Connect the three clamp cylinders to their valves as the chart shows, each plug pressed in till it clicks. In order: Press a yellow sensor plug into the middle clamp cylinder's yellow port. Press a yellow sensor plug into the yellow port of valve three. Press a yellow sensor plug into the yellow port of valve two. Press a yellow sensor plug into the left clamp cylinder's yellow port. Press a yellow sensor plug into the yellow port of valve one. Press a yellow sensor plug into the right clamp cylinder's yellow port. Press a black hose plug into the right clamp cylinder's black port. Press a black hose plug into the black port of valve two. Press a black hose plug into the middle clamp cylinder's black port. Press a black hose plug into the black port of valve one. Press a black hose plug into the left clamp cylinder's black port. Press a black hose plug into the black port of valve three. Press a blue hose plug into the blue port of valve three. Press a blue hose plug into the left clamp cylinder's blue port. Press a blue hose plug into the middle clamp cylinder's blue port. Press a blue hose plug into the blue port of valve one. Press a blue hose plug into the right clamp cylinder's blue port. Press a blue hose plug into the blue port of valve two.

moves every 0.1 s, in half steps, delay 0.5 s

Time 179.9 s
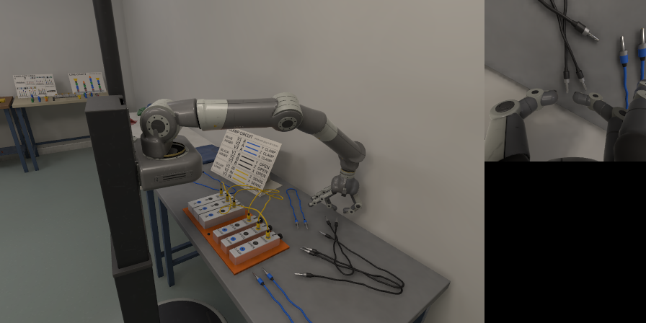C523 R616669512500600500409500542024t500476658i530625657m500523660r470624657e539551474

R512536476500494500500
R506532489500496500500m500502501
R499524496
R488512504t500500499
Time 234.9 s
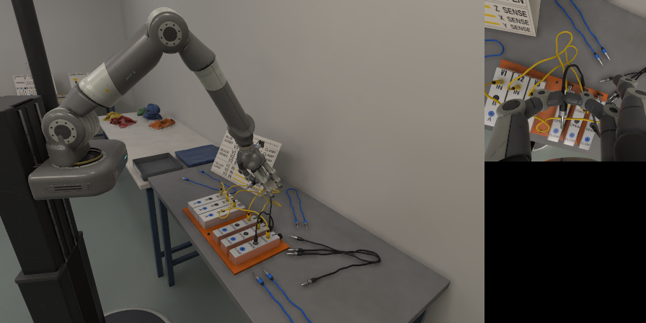C523 R521636515528593524573495432000t500486657i530595676m500508659r470595676e452493463

R453506495519506477500
R453506495516504475500m500475483
R455506495516502475500t500516490
R459504495516500473500
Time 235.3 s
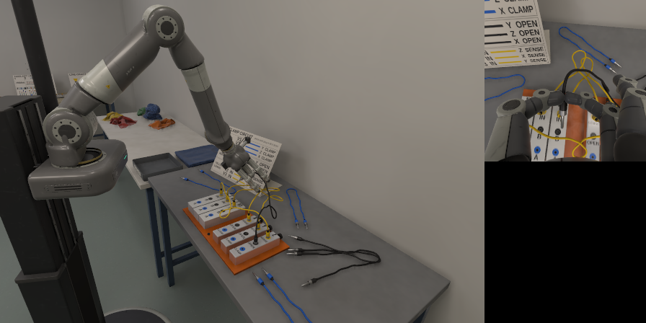C523 R511635529546580539560505420000t500486658i530595676m500508659r470595676e447491473

R459502495514498473500
R456502493514496473500t500517489
R450502492514494473500m500475482e549578504
R444506491512494476500
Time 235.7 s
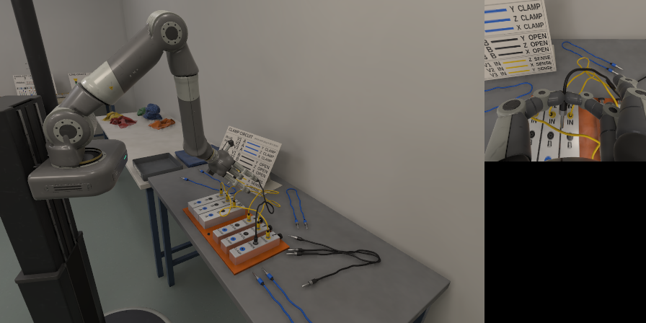C523 R501636529561565547556507417000t500486658i530595676m500508660r470595676e449495477

R437516488511494480500
R435528484509496482500
R449548488508500487500
R470568493505504493500e541634479
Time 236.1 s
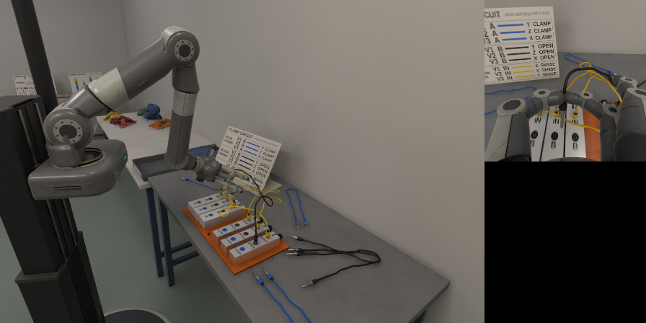C523 R490636527572545554558504419000t500486658i530595676m500508660r470595676e460511479

R494570501503508493500e526614488
R509560509503508493500e513590494
R516542514503506495500
R516526514503504495500
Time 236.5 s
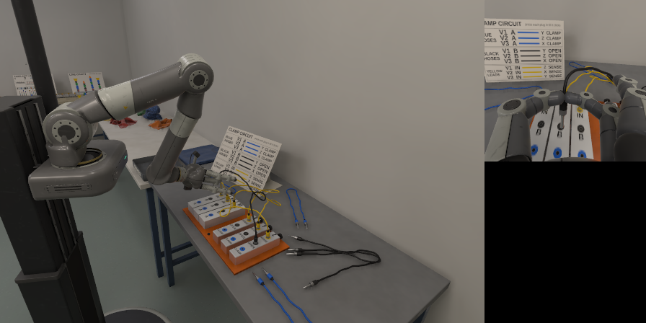C523 R478639525575532558561501421000t500486658i530595676m500508660r470595676e469527477

R509512507
hold
R500500500
hold
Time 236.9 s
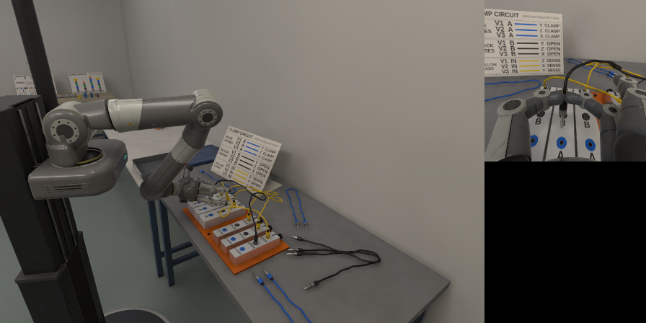C523 R476652525579527555557500418000t500486658i530595676m500508660r470595676e475552474

hold
hold
hold
hold
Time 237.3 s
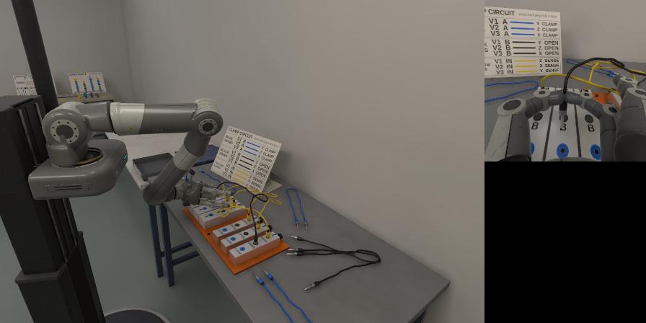C523 R478656527581524554556500417000t500486658i530595676m500508660r470595676e475557474

hold
hold
hold
R500500500500502500500
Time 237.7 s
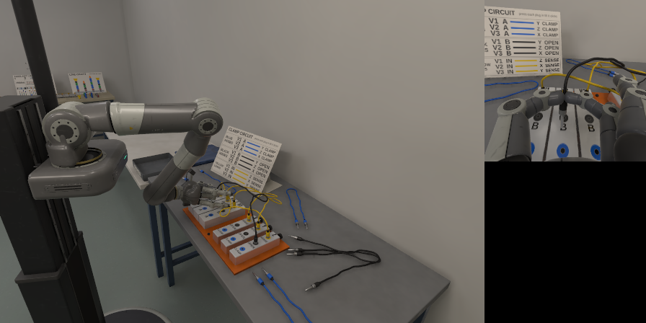C523 R478656527581524554556500417000t500486658i530595676m500508660r470595676e475557474

hold
hold
hold
hold
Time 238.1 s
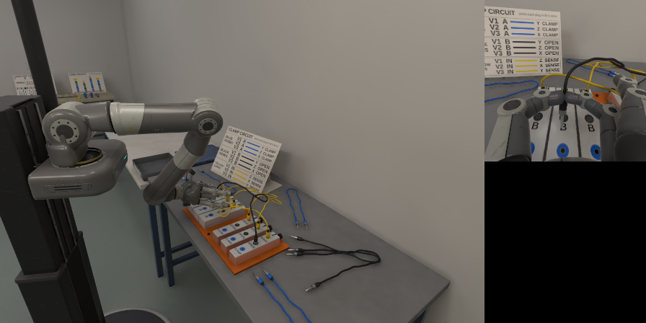C523 R478656527580524554556500417000t500486658i530595676m500508660r470595676e475557474

hold
hold
hold
hold
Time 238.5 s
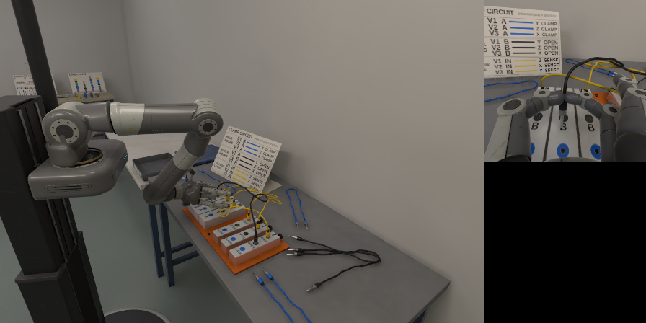C523 R478656527581524553555500416000t500486658i530595676m500508660r470595676e475557474

hold
hold
hold
hold
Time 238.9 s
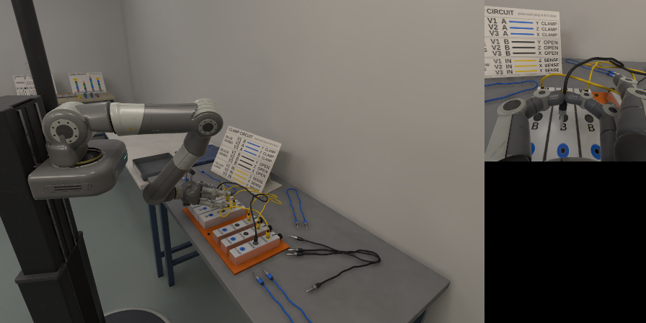C523 R478656527581524553555500417000t500486658i530595676m500508660r470595676e475557474

hold
hold
hold
hold
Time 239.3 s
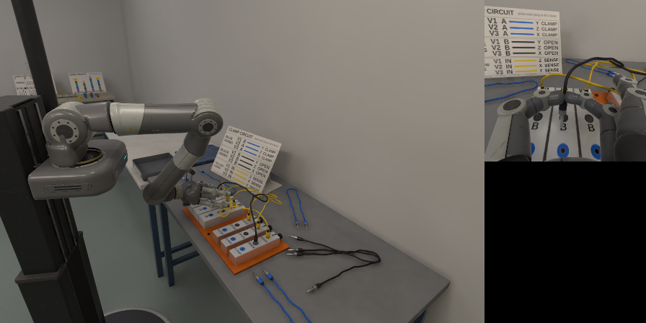C523 R478656527581524553555500417000t500486658i530595676m500508660r470595676e475557474

hold
hold
hold
hold
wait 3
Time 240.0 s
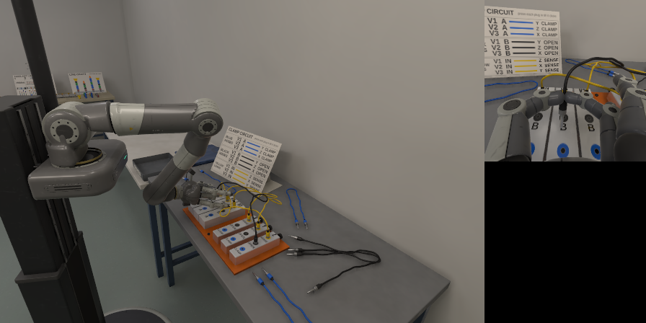C523 R478656527581524553555500417000t500486658i530595676m500508660r470595676e475557474

hold
hold
hold
hold
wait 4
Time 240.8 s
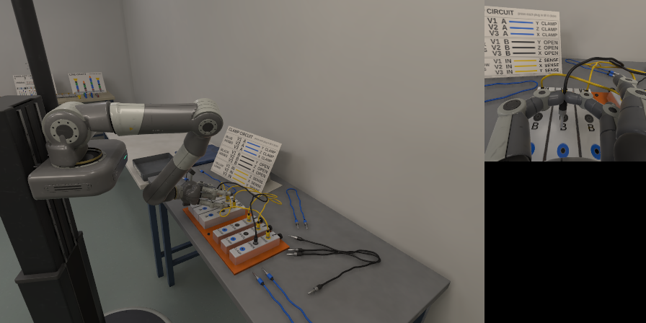C523 R478656527581524553555500417000t500486658i530595676m500508660r470595676e475557474

hold
hold
hold
hold
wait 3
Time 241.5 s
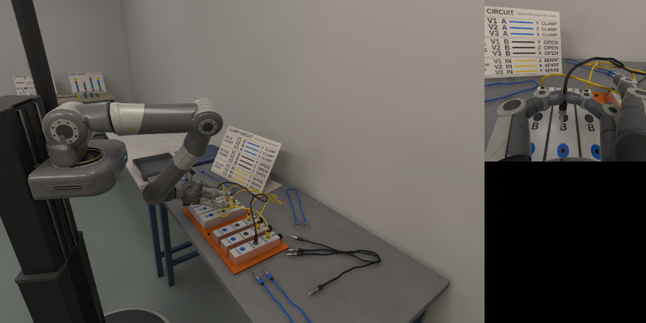C523 R478656527581524553555500417000t500486658i530595676m500508660r470595676e475557474

hold
hold
hold
hold
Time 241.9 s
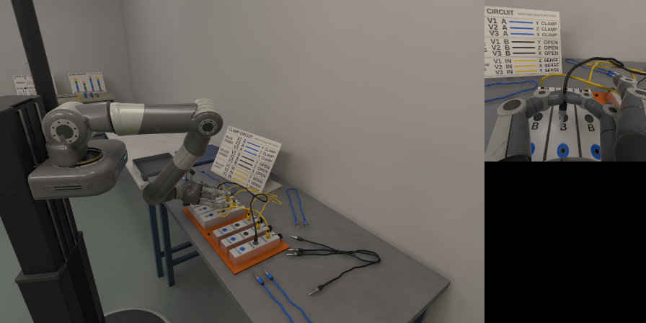C523 R478656527581524553555500417000t500486658i530595676m500508660r470595676e475557474

hold
hold
hold
hold
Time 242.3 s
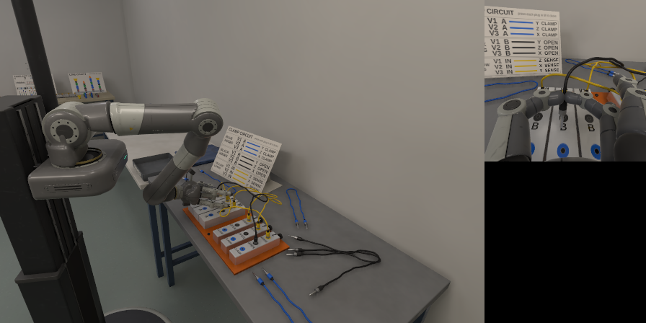C523 R478656527581524553555500417000t500486658i530595676m500508660r470595676e475557474

hold
hold
hold
hold
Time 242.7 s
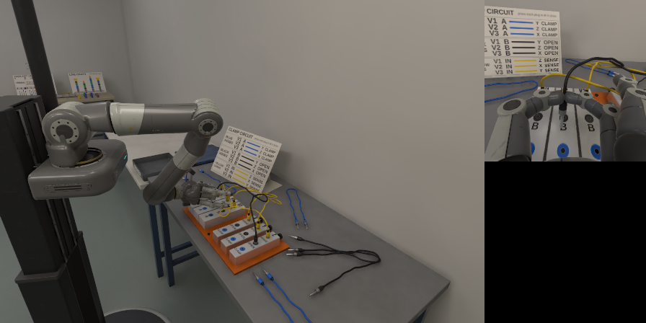C523 R478656527581524553555500417000t500486658i530595676m500508660r470595676e475557474

R504500501503498493500
R509502503508498487500
R513504504513500482500
R515504504515500479500
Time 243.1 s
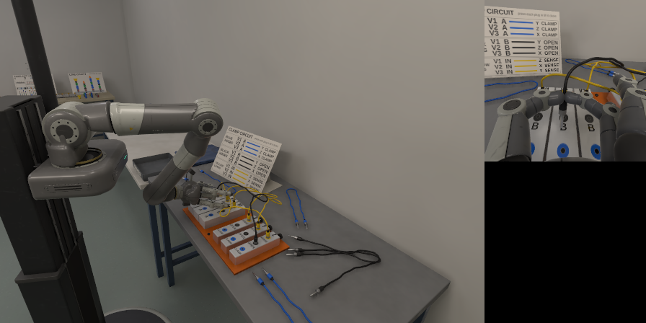C523 R478656527581524553555500417000t500486658i530595676m500508660r470595676e475557474

R512502502512498484500
R509502503508498489500e498530490
R504502501505500493500e499516496
hold
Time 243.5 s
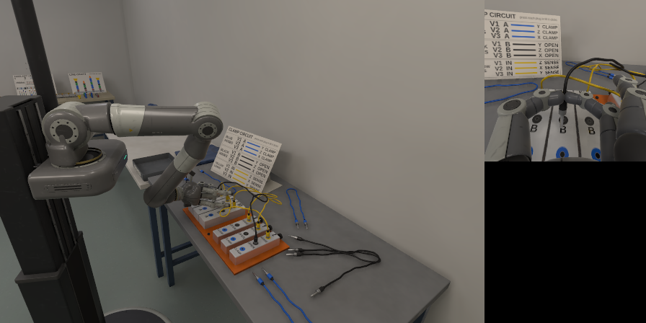C523 R479656527582519555556500417000t500486658i530595676m500508660r470595676e476561472

hold
hold
hold
hold
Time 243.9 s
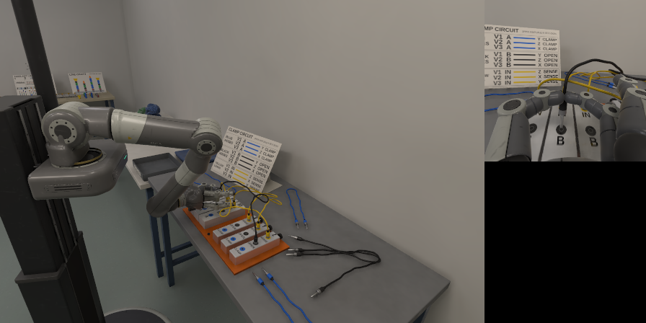C523 R482656528583504556556500417000t500486658i530595676m500508660r470595676e476572467

hold
hold
hold
hold
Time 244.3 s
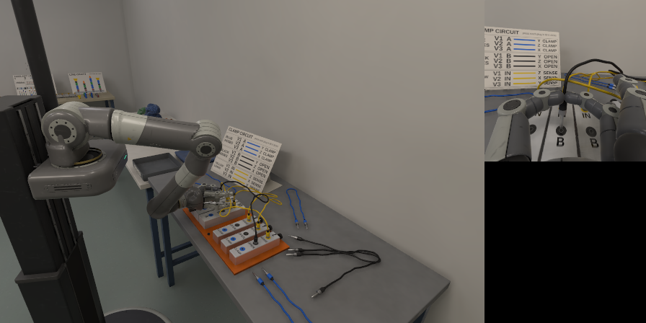C523 R482656528583503556556500417000t500486658i530595676m500508660r470595676e476573467

hold
R500504500
R500508500
R500510500
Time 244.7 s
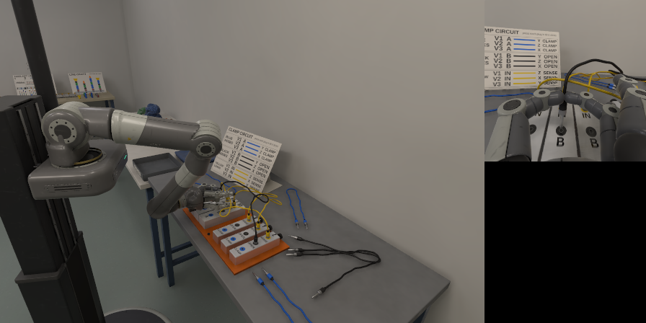C523 R482656528583503556556500417000t500486658i530595676m500508660r470595676e476573467

R500510500
R500510500
R498508498
R493506497
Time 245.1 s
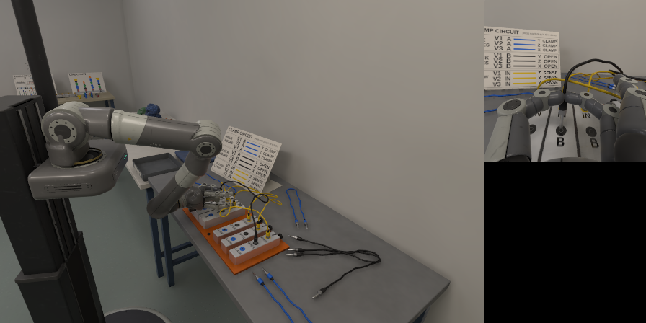C523 R482657528583503556556500417000t500486658i530595676m500508660r470595676e476574467

R491502495
R491500493
R489500494
R489500494
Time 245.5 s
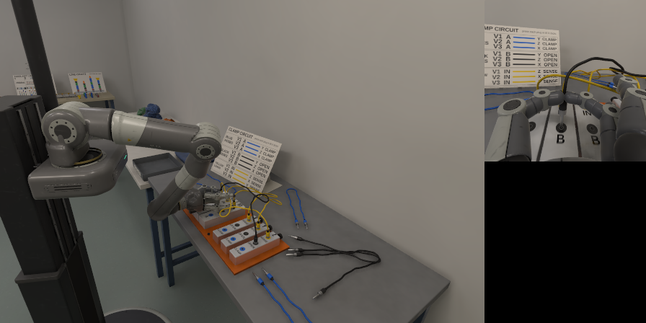C523 R482659528583503556556500417000t500486658i530595676m500508660r470595676e476575467

R489500494
R489500494
R489502494498500500500
R489504494
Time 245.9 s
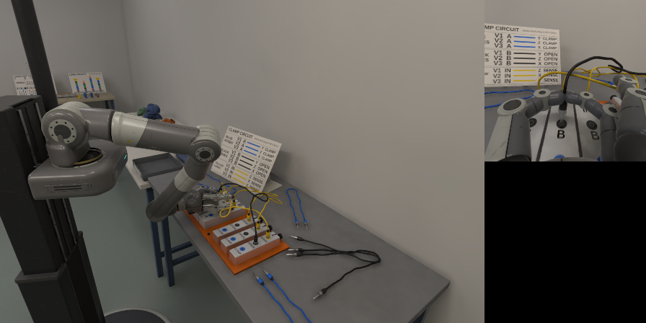C523 R481660527583503556556500417000t500487658i530595676m500509660r470595676e475577465

R491504495496500503500
R493506497494500503500
R495508497494500503500
R497512496495500505500e499490518
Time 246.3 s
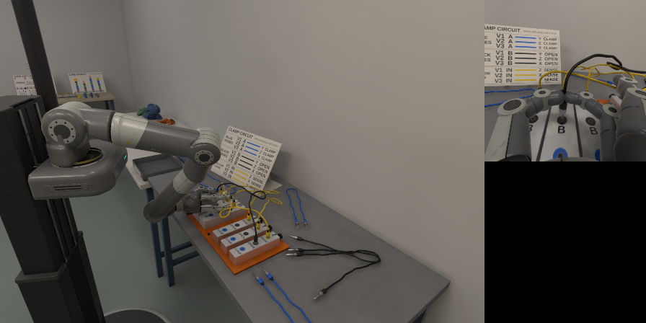C523 R479659526583502556556500417000t500486659i530595676m500508660r470595676e475579463

R497514496493500505500
R497514496493502505500
R497514496493502505500
R497514494493500505500
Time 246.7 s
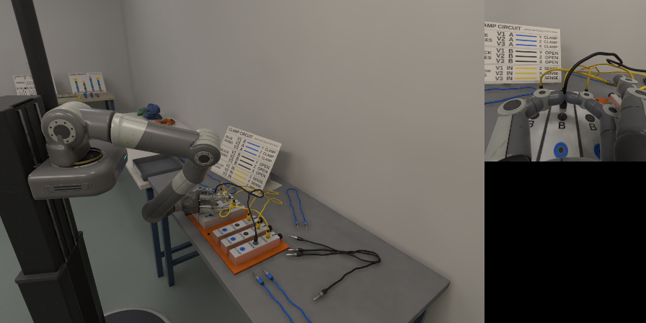C523 R477660525583504556556498417000t500486659i530595676m500509661r470595676e475579463

R495516495493500505500t500518488m500473481
R495516495493502505500
R495518495493502505500
R497520494493502505500
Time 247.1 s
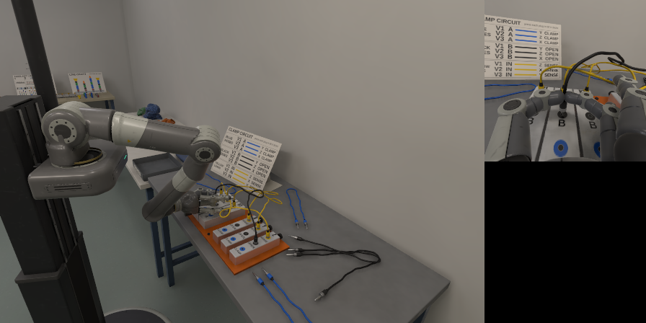C523 R478662526583507555556497417000t500486659i530595676m500509661r470595676e475578466

R497518494493500505500
R495516495493500505500
R495516495493502505500
hold
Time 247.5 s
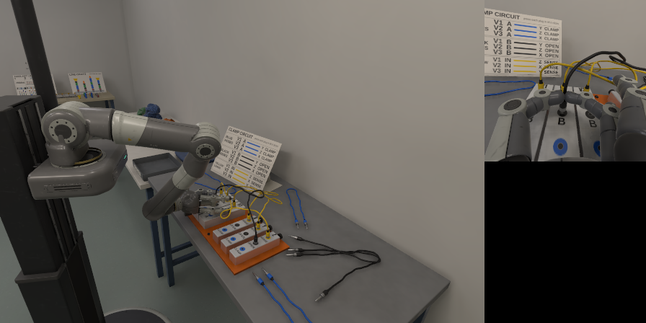C523 R478663526583510555556495417000t500486660i530595676m500509661r470595676e475576469

hold
Rt500519486m500472479
R497508496t500517488i500503499m500475482r500503499
R498500498498500500500t500506493i500513493m500490491r500514492
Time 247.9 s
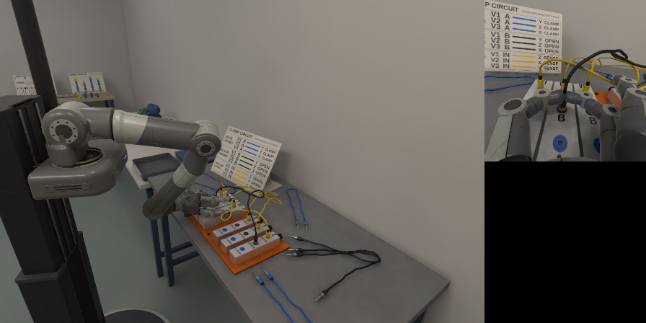C523 R478665526583514554556493417000t500486660i530595676m500509662r470595676e475574471

R495496497498498502500t500494498i500521488m500507497r500521488
R489492492498494511500t500489498i500517490m500514498r500521487
R477484483493490519500t500488499i500516489m500516500r500518487e498424539
R474476480490486528500t500492500i500512490m500511502r500511491
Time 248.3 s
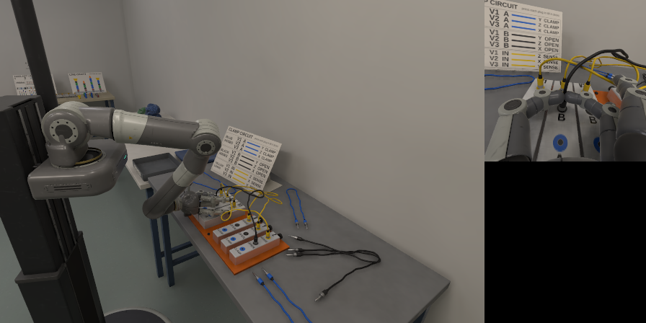C523 R478665526583515554555492417000t500486660i530595676m500509662r470595676e475574472

R481470485491486532500t500497500m500504501e486374541
R488462488492488536500e482362515
R492460491492490538500m500499500e477354498
R500460498492492536500e465354496
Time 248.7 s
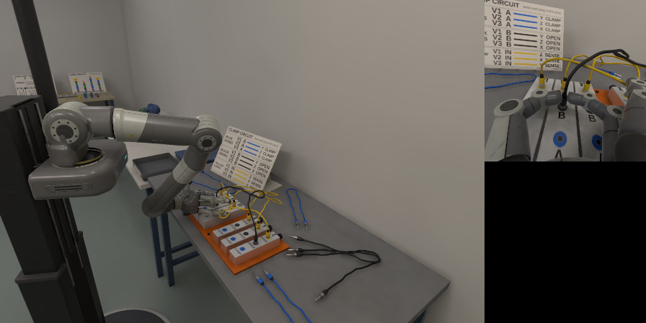C523 R475664524579523557559494420018t500478658i530616664m500519659r470618663e475566475

R511462506491494532500
R520462509491494530500
R528460508488498528500
R535458502486500527500
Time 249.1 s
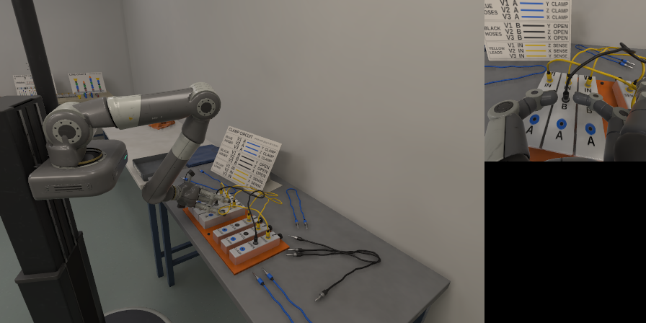C523 R472657522567542562566505425025t500475658i530624657m500523660r470624657e473545480

R538456500485502523500
R543452493483506519500
R546448486481508517500
R544446481479510518500
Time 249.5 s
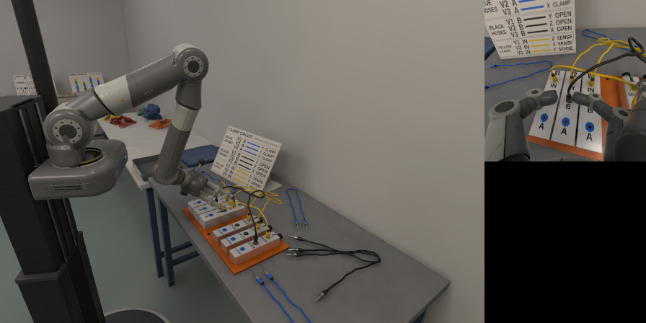C523 R474650523552559561567517427024t500475658i530625657m500523660r470624657e463516479

R543446477476514516500
R545444477476516512500
R549444478475518510500
R557444477475520510500
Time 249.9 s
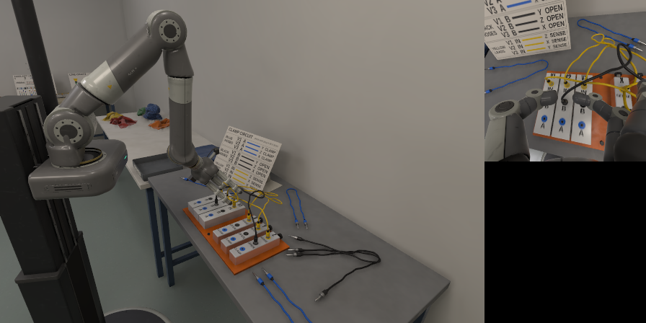C523 R484639521542575551560518422024t500475658i530625657m500523660r470624657e445489474

R567448473476526512500
R572456468476532516500
R576470459479538520500e518514513
R581486447484544525500e547528505
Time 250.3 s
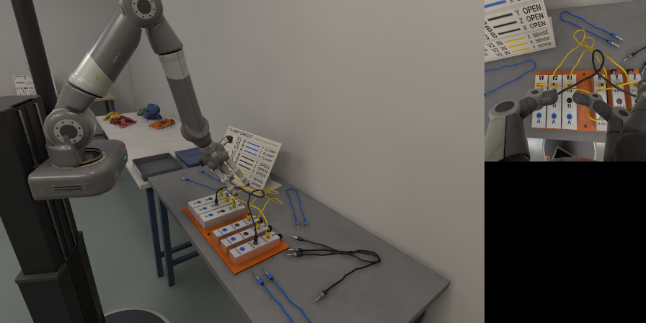C523 R492628516540585535551511415024t500475658i530625657m500523660r470624657e434480471

R583496434491550530500
R582500432499552531500
R577500435502552526500
R569500438504546522500
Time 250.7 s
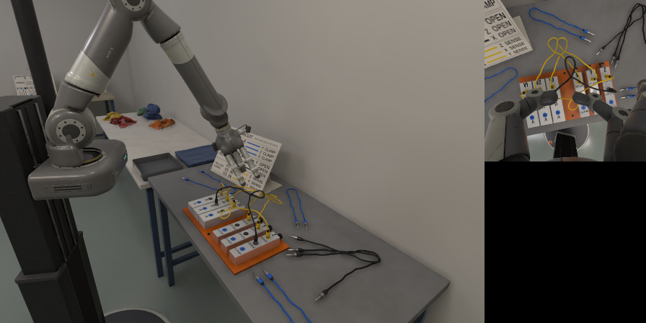C523 R506617509535593512531500405024t500475658i530625656m500523660r470624657e427476472

R558500446505538517500
R549500454506532511500
R539500463505526507500
R528500473503518506500
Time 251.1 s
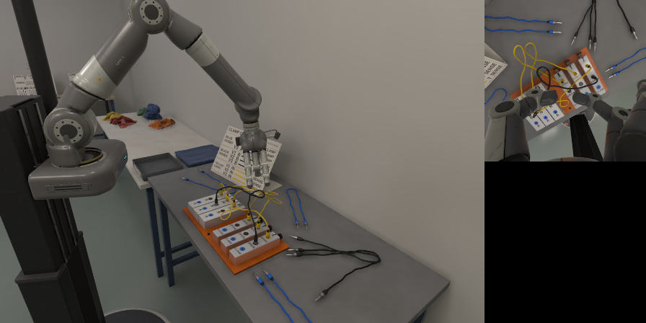C523 R524616494515599497493498400024t500475658i530625656m500523660r470624657e439484471

R519500483503512504500
hold
hold
hold
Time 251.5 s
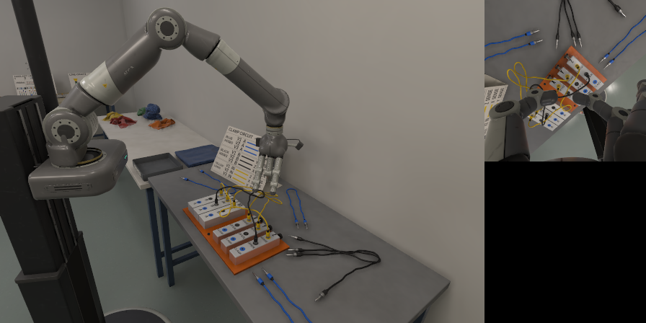C523 R536616483502600499465499406024t500475658i530625656m500523660r470624657e451493468

hold
B507500500
B521500500
B536500500
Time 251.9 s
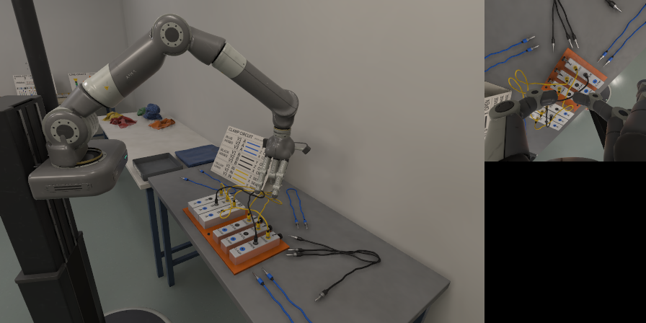C523 R539616480500600500458500409024t500475658i530625656m500523660r470624657e455497466

B545500500
B546500500
B538500501
B524500501
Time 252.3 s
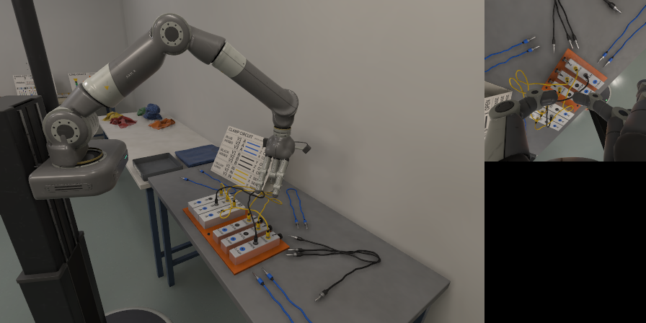C523 R542615480501600500458500409024t500475658i530625656m500523660r470624657e459497466

hold
hold
R496496499500500498500
hold
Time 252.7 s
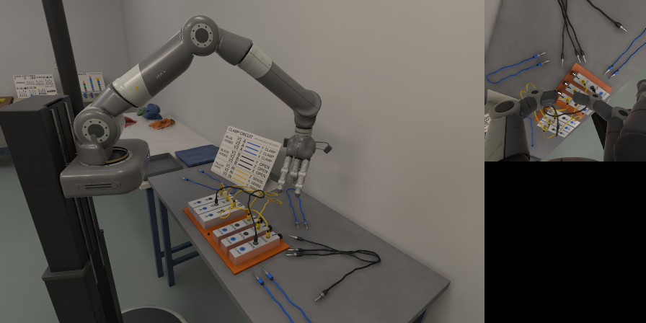C523 R562617484500600500459500409024t500475658i530625656m500523660r470624657e477497470

hold
hold
hold
hold
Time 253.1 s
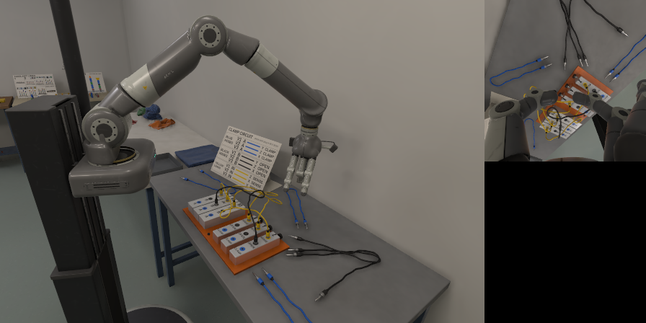C523 R563616484500600500459500409024t500475658i530625656m500523660r470624657e480497470

hold
R500522500
R500546500
R502574500500500502500
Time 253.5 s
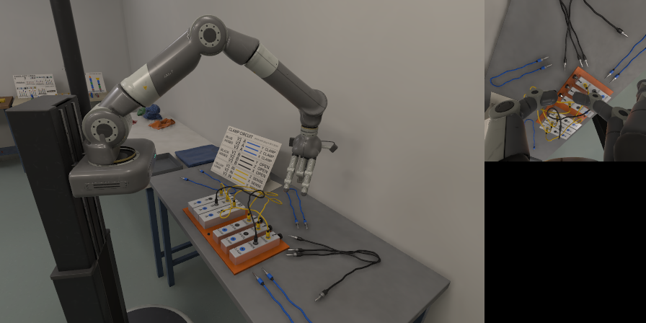C523 R564616484500600500459500409024t500475658i530625656m500523660r470624657e479497470

R502594500
R500612498
R500620498500500500500
R500616500
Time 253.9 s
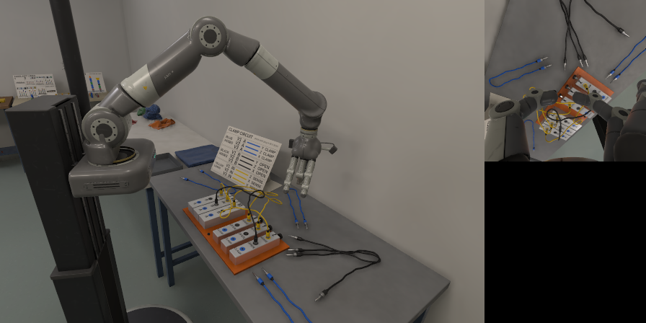C523 R563619484500600500459500409024t500475658i530625656m500523660r470624657e480498470

R502604500
R502586500e524554496
R500570498501500496500
R500550500
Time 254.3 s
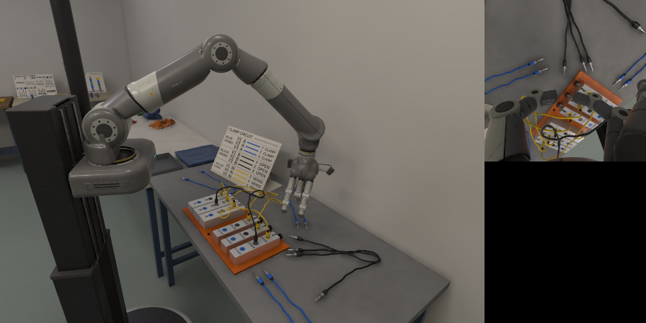C523 R564644484498600500459499409024t500475658i530625656m500523660r470624657e490513472

R498536500
R500518500
R500506500
hold
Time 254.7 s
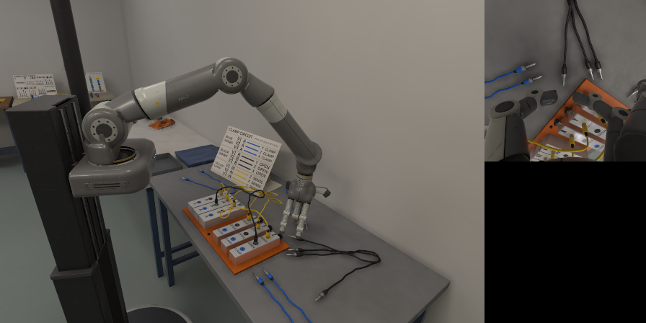C523 R564664484499600500459499409024t500475658i530625656m500523660r470624657e496526472

hold
hold
hold
hold
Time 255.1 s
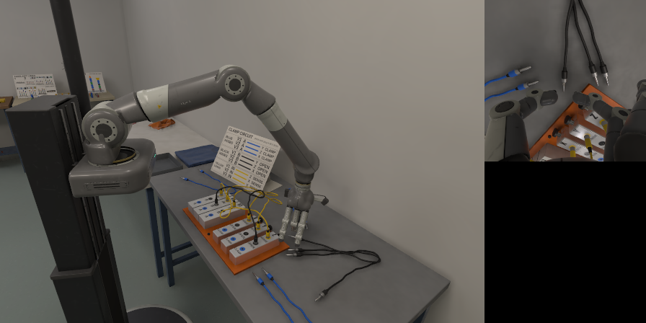C523 R564669484499600500459500409024t500475658i530625656m500523660r470624657e497529473

R509514494498502500500
R521528491
R529540489496500501500
R532542487
R523544490498502500500
R515544492
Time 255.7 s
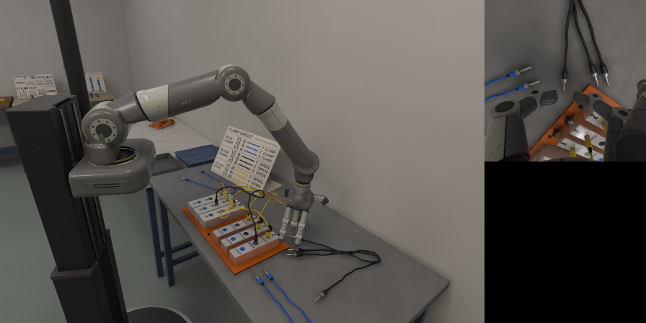C523 R564669484500600500459500409024t500475658i530625656m500523660r470624657e497529473

R507536495
R502524498500500498500
R500512500
hold
